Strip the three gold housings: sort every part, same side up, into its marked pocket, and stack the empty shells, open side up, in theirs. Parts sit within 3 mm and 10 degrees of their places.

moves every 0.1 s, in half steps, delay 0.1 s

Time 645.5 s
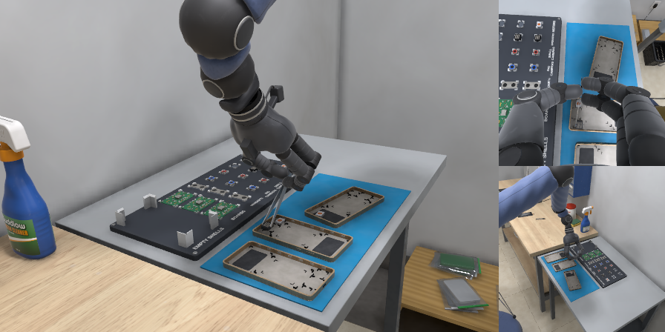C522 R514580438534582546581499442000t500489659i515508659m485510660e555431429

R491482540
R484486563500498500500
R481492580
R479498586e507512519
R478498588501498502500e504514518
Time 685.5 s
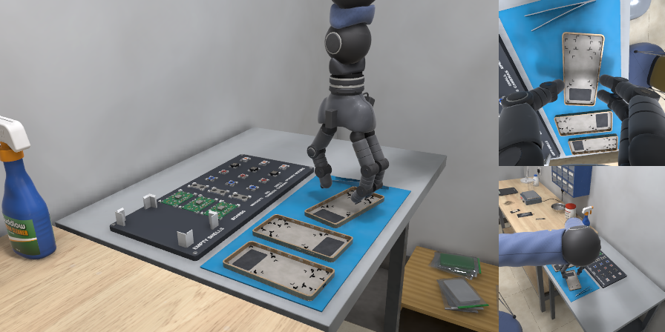C522 R541587446500600500567500426060t500458677i515540678m485540678e628453488

R507520505
R506520504
R504518503
R502514499
hold
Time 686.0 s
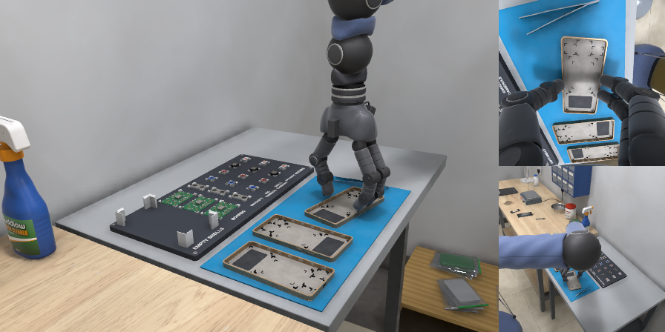C522 R542592447500600500568500427060t500458677i515540678m485540678e629457489

hold
Rt500504500i500496500m500496500
Rt500505500m500495500
Rt500505500i500500501
Rt500505500i500501500m500501500
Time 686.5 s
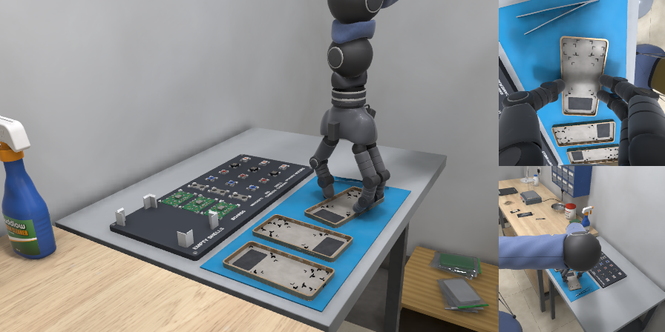C522 R542593447500600500568500427057t500460677i515539678m485539678e629458489

Rt500505500m500501500
Rt500505500
Rt500505500
Rt500505500
Rt500502500i500498500m500498500
Rt500504499i500496500m500496500
Rm500496499
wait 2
R501494497
R501486497
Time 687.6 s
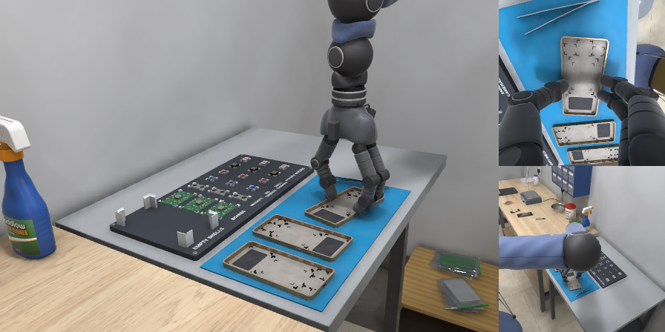C522 R542593447500600500568500427052t500465677i515540678m485540678e629458489

R496466495500502500500e505482496
R487450495500508500500e500470491
R460448491500518500500
R432460484500528500500
R413480480502534499500
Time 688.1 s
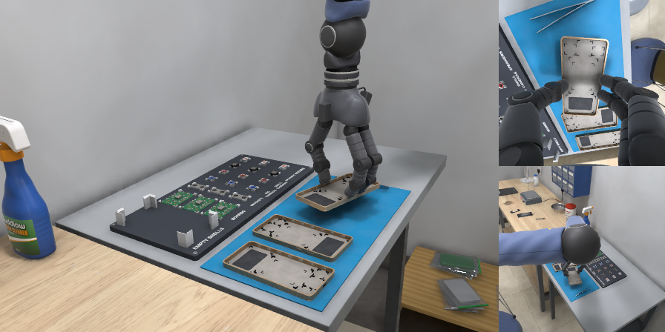C522 R536584446499600500561500420052t500465677i515540678m485540678e628452487

R405494479502538499500
R404498480502544499500e414514475
R407496478500546500500e421516474
R405496477501548502500e423520473
R405498479501550502500e423524470
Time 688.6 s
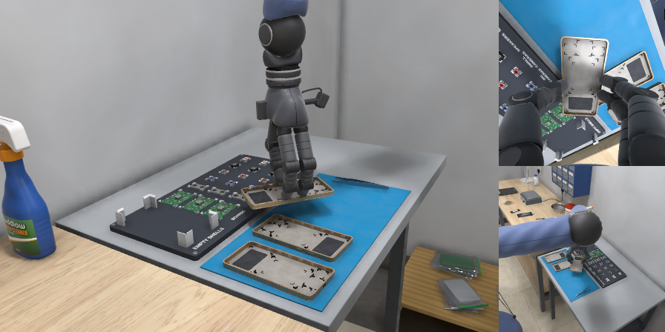C522 R513582442501600500529499404052t500465677i515540678m485540678e605454480

R405498479503550501500
R405498479503548501500
R405498477501548502500
R407496478501546502500
R405496477503542501500e424524453
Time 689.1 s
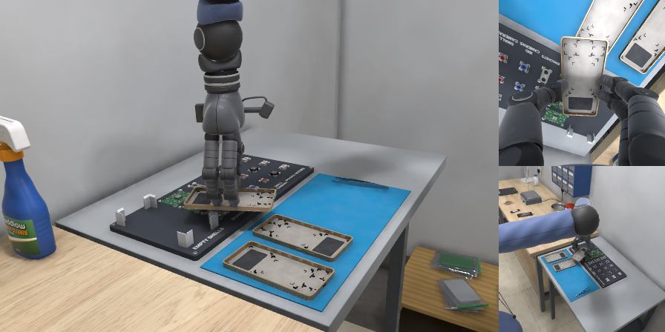C522 R485582437500600499478499402052t500465677i515540678m485540678e584460471

R405498479503538501500e423520446
R410498479501534502500e426514443
R422498480501528502500e434500441
R443500488504518503500e450498453
R468504493504508503500e472506474
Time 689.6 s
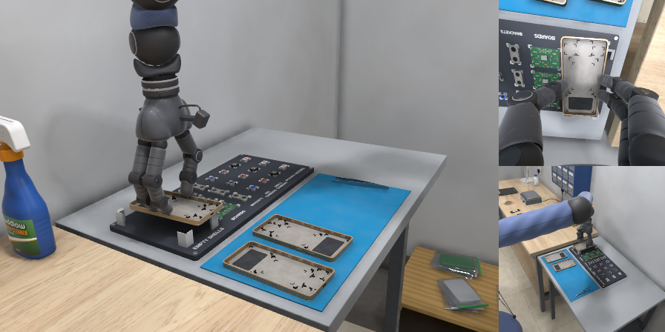C522 R461583432501600499449500414052t500465677i515540678m485540678e564463456

R488504497501504502500
R498500496
hold
hold
R497502499
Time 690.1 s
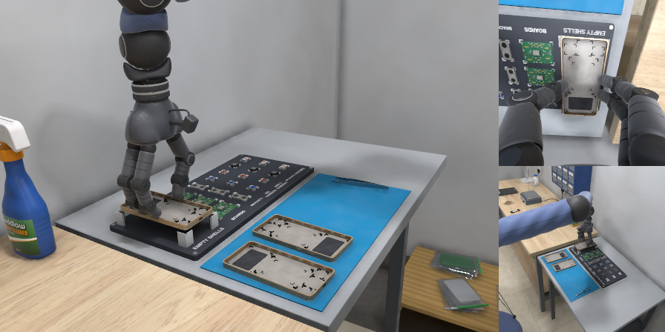C522 R458584431500600500446500416052t500465677i515540678m485540678e560463453

R496506502503500501500
R498512501
R499514498
R501520497
R501524497
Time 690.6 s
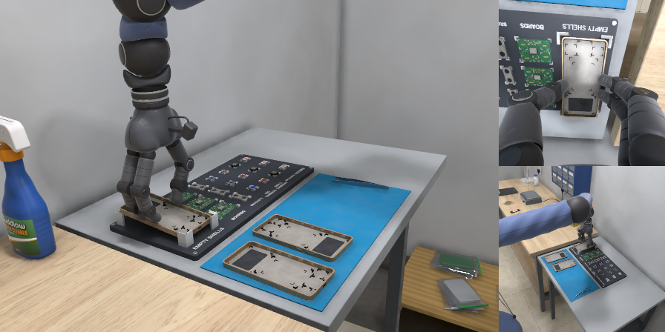C522 R457587432500600501446501416051t500465677i515538678m485540678e560465453

R501520497
R501512497
R501504497t500501500i500501500m500497500
Rt500496500i500503500m500499500
Rt500493500i500505500m500501500
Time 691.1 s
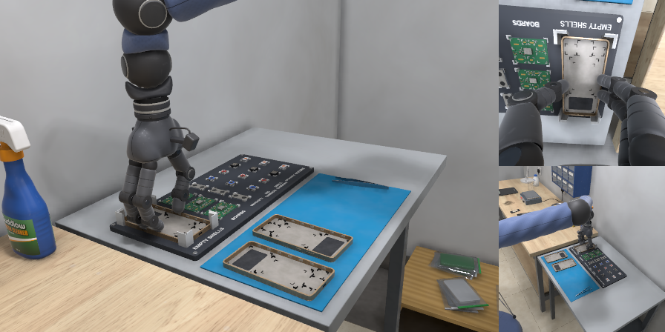C522 R458591432500600501446501416050t500466677i515536678m485540678e559468453

Rt500493500
Ri500505501
Ri500506501
Ri500506501
Ri500507501
hold
Ri500508501m500499500
Ri500509501
hold
R500498496i500510501
R499488494
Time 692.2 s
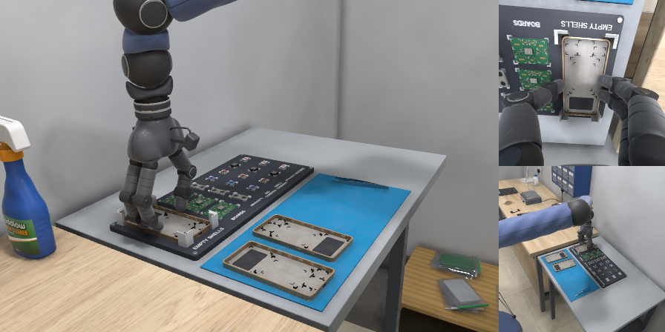C522 R458591432500600501446501416059t500459677i515538678m485541678e559468453

R501476493i500510501
R517462485i500503501
R538456473i500496500e519470511
R560468458i500494500e530472521
R574486446499502498500i500495499
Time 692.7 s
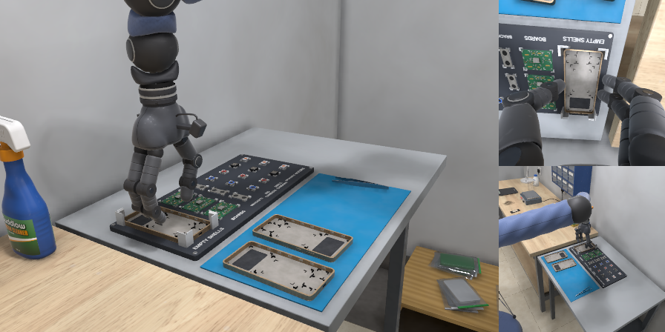C522 R463584428499600502446501416061t500459677i515544679m485540678e562463455

R581498438
R581498438499502498500
R581498438499502498500e530498525
R581498438497504499500e528498522
R581498438e526502521
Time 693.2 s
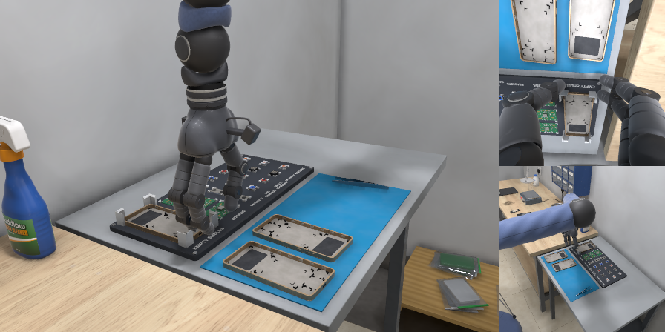C522 R482583414499600502445501417060t500459677i515541678m485540678e572460463

R579498439499502498500e522504518
R573502445499502498500e516506515
R563508452e513510514
R540514467
R518520482
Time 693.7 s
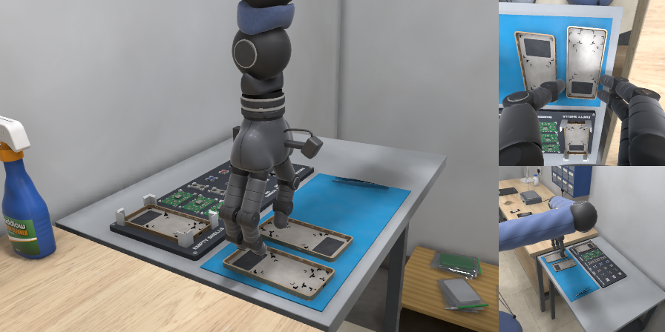C522 R504584398499600501443500418060t500459677i515541678m485540678e578460467

R505512493
R503504496499502498500
hold
hold
R503506492
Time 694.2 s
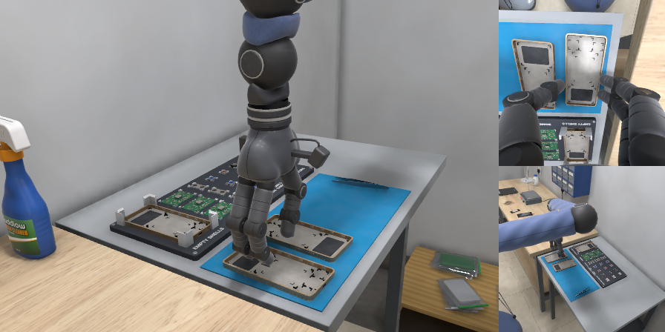C522 R505587397500600500442500418060t500459677i515541678m485540678e577462467

R506516488500502500500
R507522488
R506520490500502500500
R505518493
R503516496
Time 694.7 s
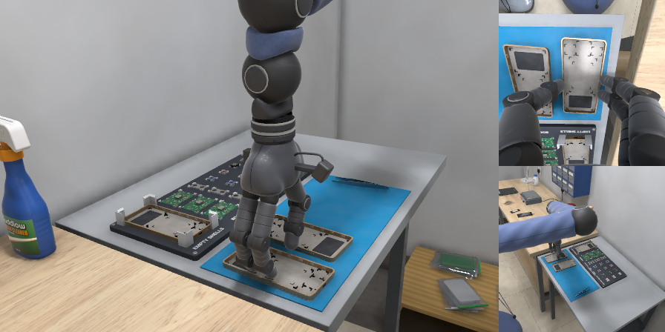C522 R506592396500600500441500419060t500459677i515541678m485540678e576466467

R501508497
hold
Rm500501500
Rt500505500i500495500m500495500
hold
Rt500505500
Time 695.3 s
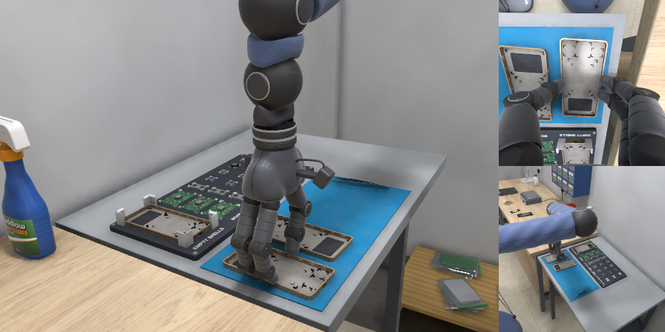C522 R507593395500600500441500419056t500460677i515539678m485539678e576468468

Rt500506500i500501500m500500501
Rt500506500i500501500
Rt500501500i500499500m500499500
Rt500504498i500496499m500496499
hold
Rt500504499
Ri500496500
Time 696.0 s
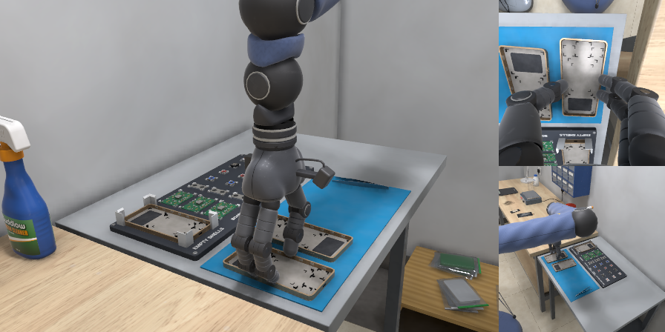C522 R507593395500600500441500419052t500464677i515538678m485538678e576468468

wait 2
R501496497
R499488498
R497470499e503478496
R491454504
R472450516
R451458533500498500500
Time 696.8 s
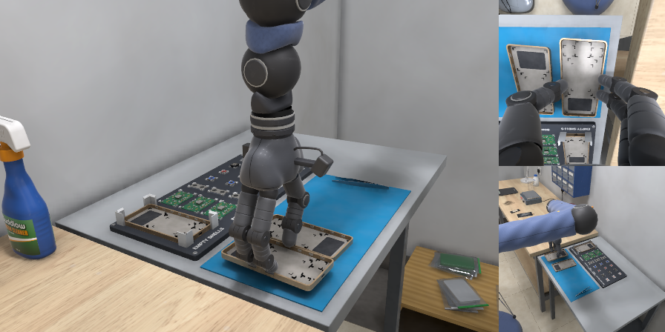C522 R506588396500600500441500419052t500464677i515538678m485538678e577463467

R434474543
R426490549500496500500e485496487
R425498552e479500484
R423498553503498501500e476504483
R425498552501496502500e473508480
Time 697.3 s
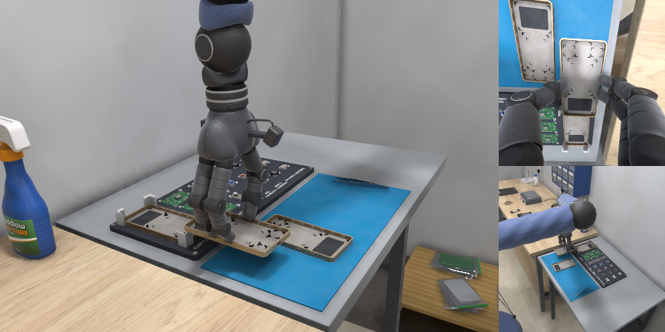C522 R489582408501600499443500418052t500464677i515538678m485538678e574460464

R425498552501496502500e468508475
R423498553e467508474
R424498550501498502500
R430496547
R436498542504498503500
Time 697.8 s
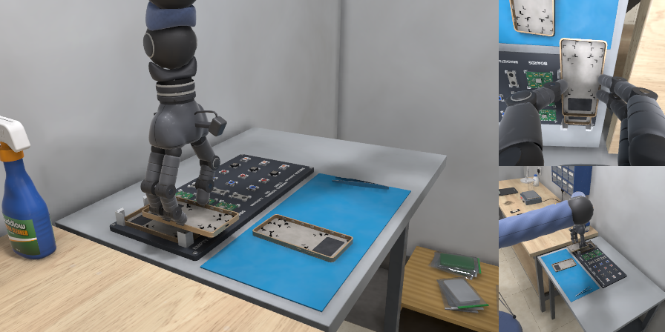C522 R468582423501600499445500416052t500464677i515538678m485538678e566462458

R456504528
R476506514
R491504504
hold
hold
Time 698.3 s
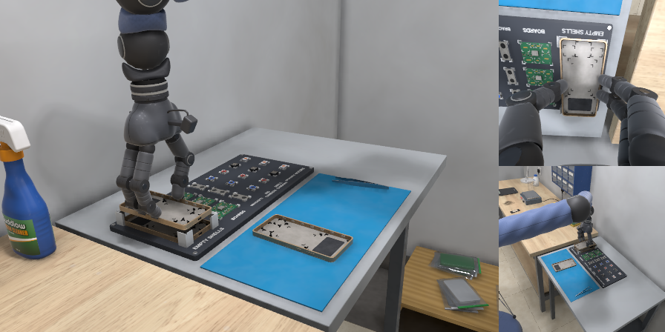C522 R458584431500600500446500416052t500464677i515538678m485538678e560464453

hold
R500502500
R499508503
R500514500501500497500
R501518497
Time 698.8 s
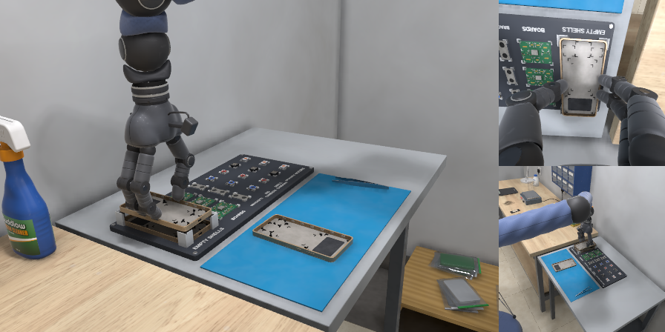C522 R458585431500600500446500416052t500464677i515538678m485538678e560465453

R501518497e490512494
R501514497
R501506497t500502499i500498499m500498500
Rt500498500i500501500m500501500
Rt500495500i500503500m500502500
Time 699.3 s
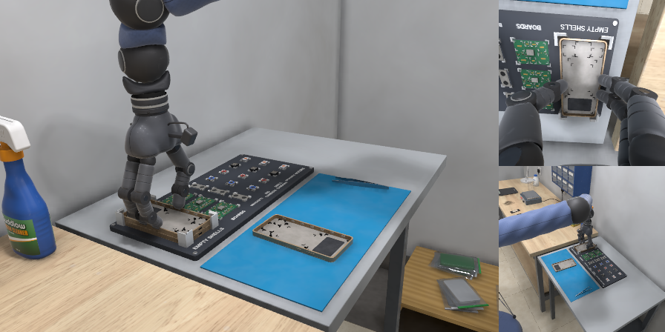C522 R458589432501600501446501416052t500463677i515538678m485538678e559467452

Rt500494500m500503500
R501500497500500500500t500496500i500503500
Ri500503500m500503501
Rm500503501
Ri500501500
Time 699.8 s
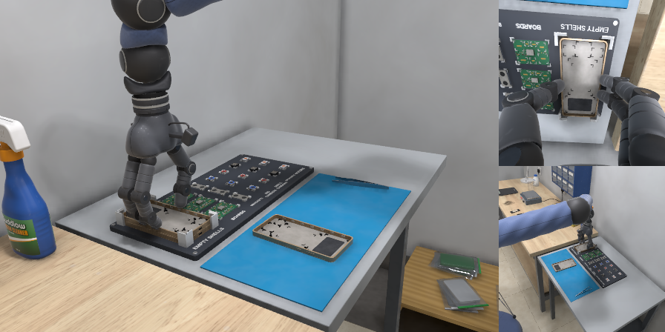C522 R458589432500600500446500416060t500458677i515541678m485540678e559467453

hold
Ri500499500
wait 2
R501486497
R505476496m500500499
R527470491m500499500
R554470487500502500500m500499500
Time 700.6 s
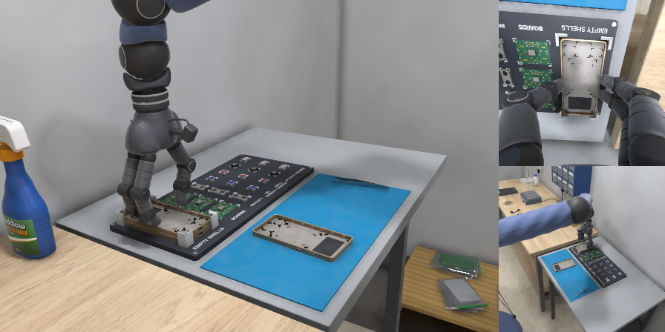C522 R458587431500600500446501416061t500458677i515541678m485542678e559465453

R579478484
R592490480500502500500e558488547
R596498478499504498500e558492545
R598498477499504498500e559496545
R599498479499504498500e562500545
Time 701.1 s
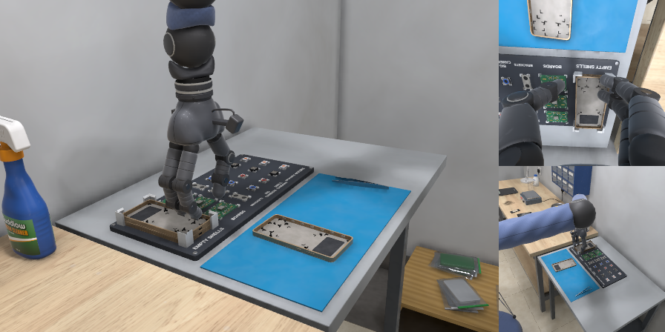C522 R479583427500600501444500417060t500458677i515541678m485541678e574461465

R599498479499504498500e563500543
R597498480499504498500e561498539
R596500478499504498500e557502535
R588502480499504498500e553504532
R575508481
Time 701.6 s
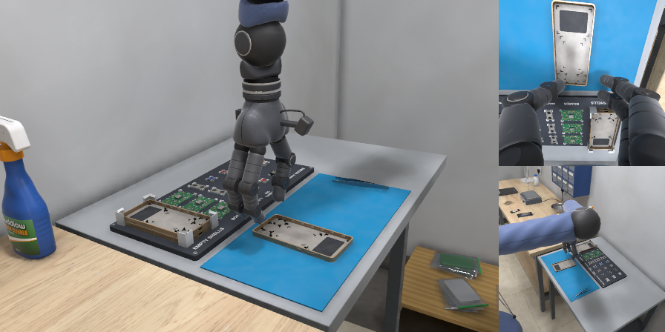C522 R505583422499600501441500419060t500458677i515541678m485541678e592459475

R548514488499502498500
R521518492
R506512495
hold
hold
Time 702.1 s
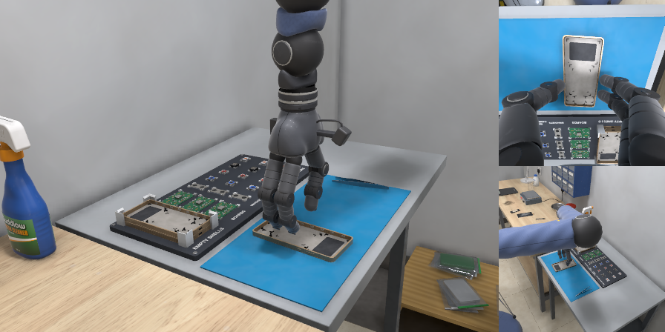C522 R517587420500600500440500420060t500458677i515541678m485541678e598462479

R505506496
R506516495
R506522495500498500500
R506522495
R505520496
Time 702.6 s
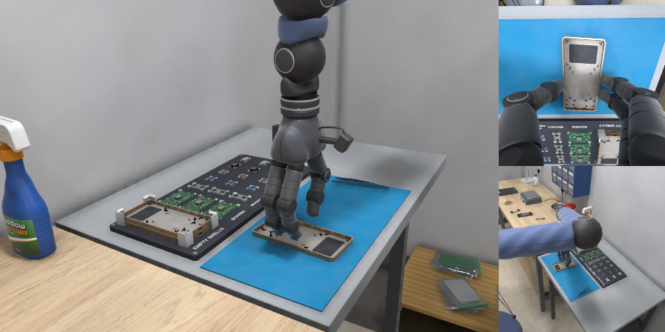C522 R518590419500600500440500420060t500458677i515541678m485541678e597464480

R501514497
R501506497
hold
hold
Rt500504500i500496500m500496500
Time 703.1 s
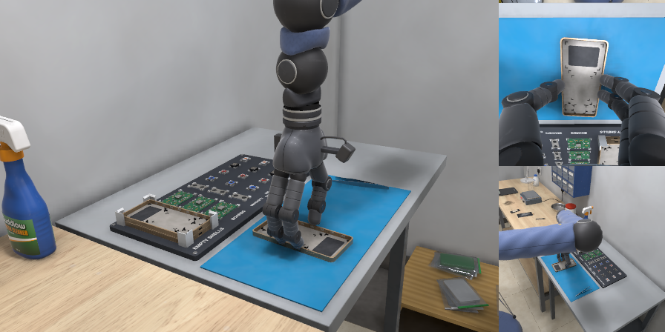C522 R518593419499600500440500420060t500458677i515541678m485541678e597466480

Rt500505500i500495500m500495500
Rt500505500
Rt500505500i500495500m500495500
Rt500505500i500501500m500495500
Rt500505500m500495500
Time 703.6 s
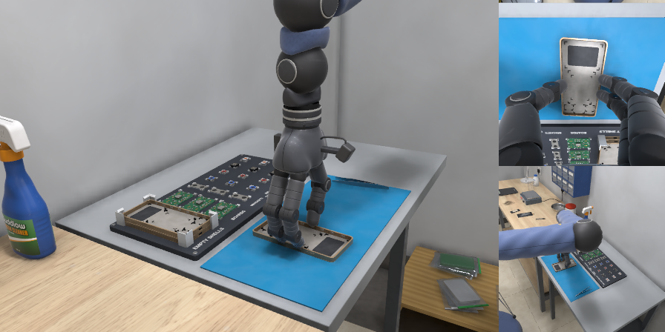C522 R518593419499600500441499420052t500463677i515538678m485538678e597466480

Rt500502500i500498500m500498500
Rt500504498i500496499m500496499
hold
Rt500504499
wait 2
R501496497
R499488498
R495468498500490500500e502474495
R491450500500474500500
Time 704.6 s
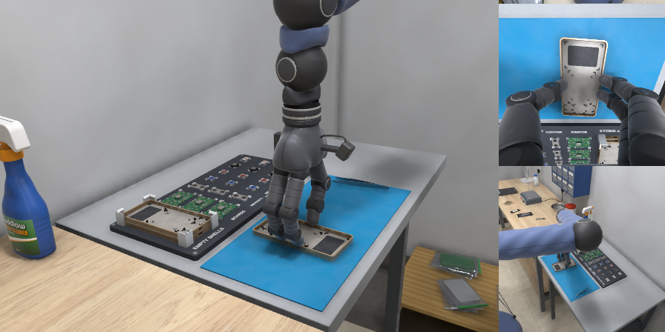C522 R518592419500600500441500419052t500464677i515538678m485538678e597466480

R476448501500454500500
R458460505500436500500
R449478509500428500500e471476476
R447492510500428500500e468480475
R451498508500428500500e469484477
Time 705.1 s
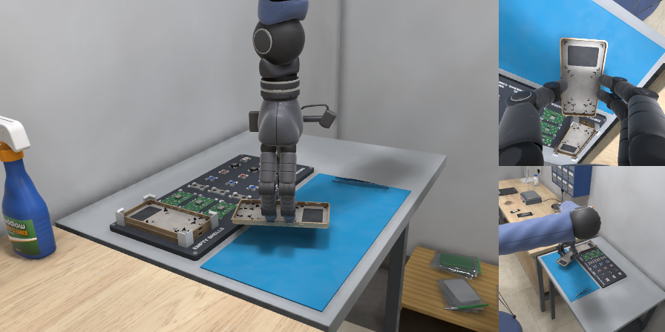C522 R509583421500600500490500401052t500464677i515538678m485538678e594456476

R454496507500428500500e469486477
R454496507501426502500e469488477
R456496506501426502500e471486476
R457498508501426502500e470484475
R457498508499428503500e472484474
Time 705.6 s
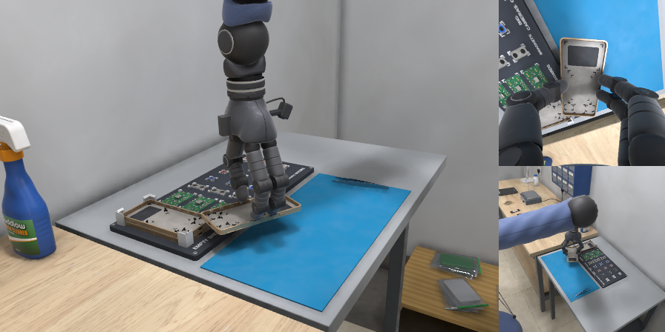C522 R496583424500600500556500417052t500464677i515538678m485538678e585451469

R459498507498428501500
R459496507500426500500
R459496507501426502500
R458496505501426502500e469484468
R459498507501426502500e467482465
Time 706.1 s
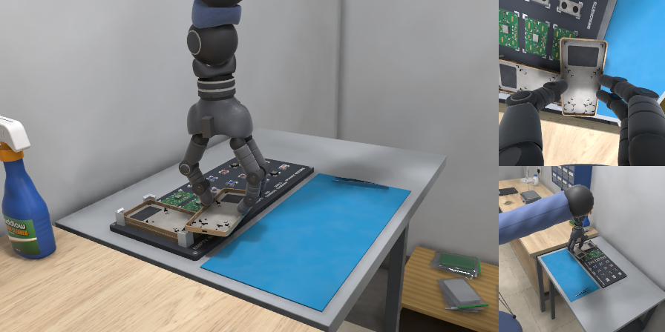C522 R485583426500600500596500471052t500464677i515538678m485538678e577446461

R456496506499426503500e464484462
R454496507498428501500e466492466
R454498507500428500500e470514479
R453498507501428502500e468522480
R450498511501428502500e467528483
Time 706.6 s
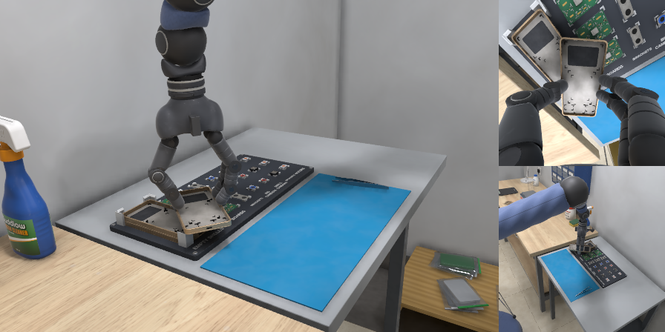C522 R472583429501600499592500539052t500464677i515538678m485538678e568443452

R443496510501430502500e461526474
R442498508500434500500e461534474
R456502506500452500500e468530480
R472508502501470502500
R487502502501486502500
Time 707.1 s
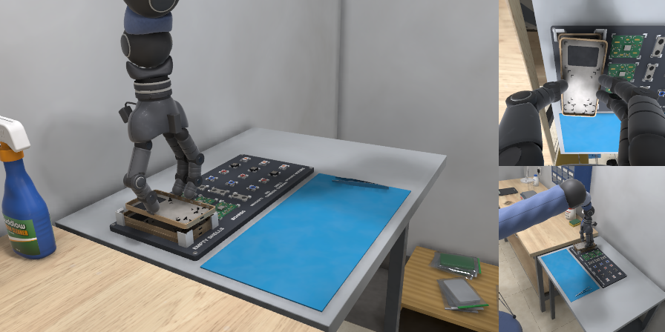C522 R459583432501600499557500582052t500464677i515538678m485538678e559449446

hold
R501496497
hold
hold
hold
R500500500501500502500
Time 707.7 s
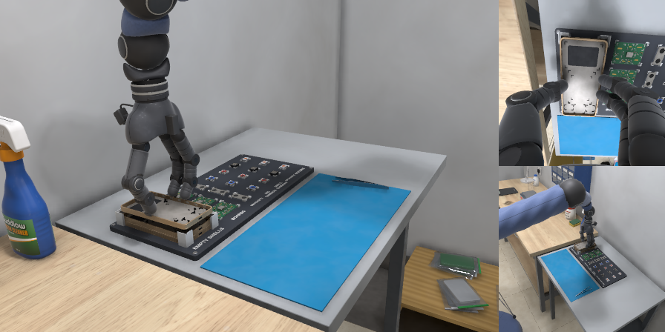C522 R458584432500600500554500584052t500464677i515538678m485538678e558449445

R498504501
R500508500
R499510498
R501508497
R501506497i500496500
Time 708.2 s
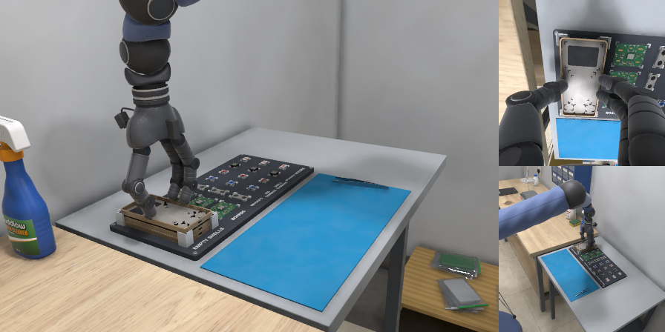C522 R457586433500600500554500584052t500464677i515538678m485538678e557451445

R501502497t500502499i500498500m500498500
Rt500498500i500501500m500501500
Rt500495500i500502500m500502500
Rt500494500i500503500m500503500
Rt500494500
Rt500496500i500503500
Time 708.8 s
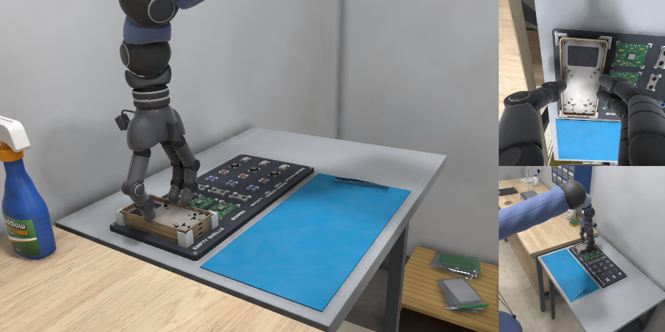C522 R458587433500600500554500584055t500461676i515539678m485539678e557451445

Rt500497500
hold
Ri500500501
Rt500502500i500499500m500498500
Rt500504500i500497500m500497500
hold
R501496497t500504500i500497500
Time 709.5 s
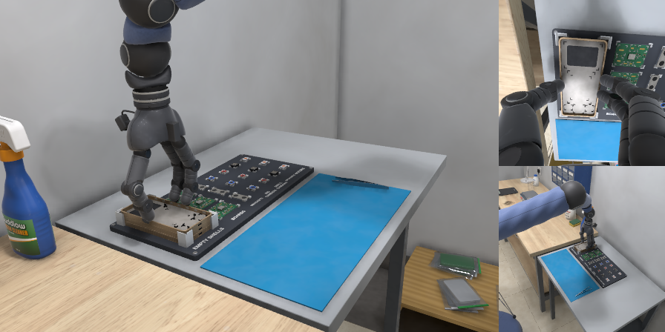C522 R458587433500600500554500584059t500458676i515540678m485539678e557451445

R501486497m500499500
R502472495t500501500i500499500
R513448489t500497500i500502500m500502500
R526430481t500497500
R550434467m500502500
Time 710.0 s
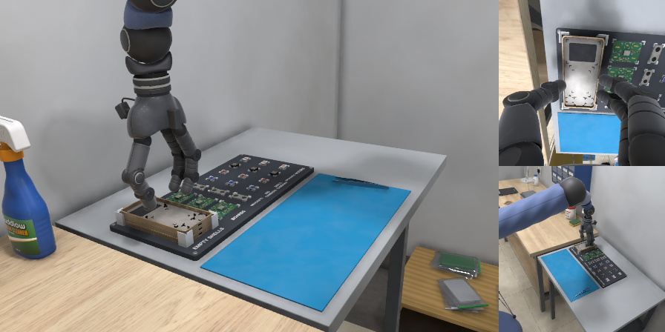C522 R459579432500600500554500584057t500459676i515539678m485539678e559447446

R574450451t500496500i500504500m500504500
R584462444t500488500i500512500m500512500
R584464444t500486500i500515500m500515500
R586468443t500489500e548468521
R586466443i500506500e547468519
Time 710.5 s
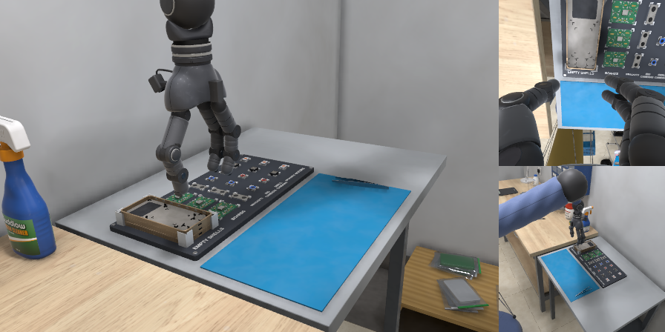C522 R480567419499600501554500584083t500447676i515552678m485551678e573435452

R586466443e545472518
R584464444e544472517
R578470446e537476513
R569472451e535480512
R551480464e524488508
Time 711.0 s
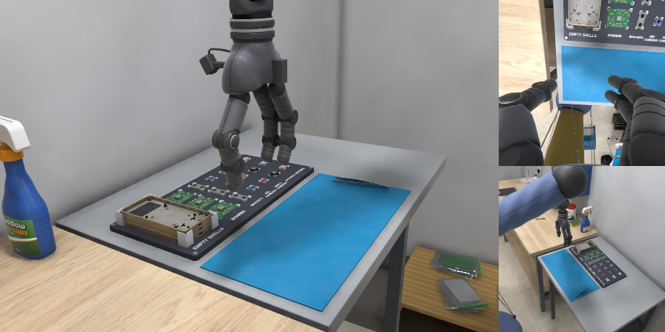C522 R502559404499600501554500584089t500444676i515555678m485555678e586425456

R531486476e514494506
R514494487e504500505
R504498494e500504504
Re500504504
hold
